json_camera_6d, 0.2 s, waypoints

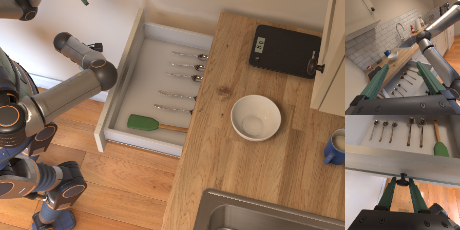R -203 -133 1986, 63 43 65, -18 89 -41, 35. L -226 -368 1711, 61 78 -16, -78 62 9, 80. Camera 1740, 0 -46 -89
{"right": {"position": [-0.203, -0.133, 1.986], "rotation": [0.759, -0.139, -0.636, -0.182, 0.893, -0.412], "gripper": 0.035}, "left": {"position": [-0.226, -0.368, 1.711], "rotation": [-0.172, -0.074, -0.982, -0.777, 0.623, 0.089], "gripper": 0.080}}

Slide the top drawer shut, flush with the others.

{"right": {"position": [-0.083, -0.106, 1.971], "rotation": [0.752, -0.136, -0.645, -0.182, 0.898, -0.401], "gripper": 0.000}, "left": {"position": [-0.225, -0.367, 1.711], "rotation": [-0.171, -0.074, -0.982, -0.778, 0.623, 0.089], "gripper": 0.080}}
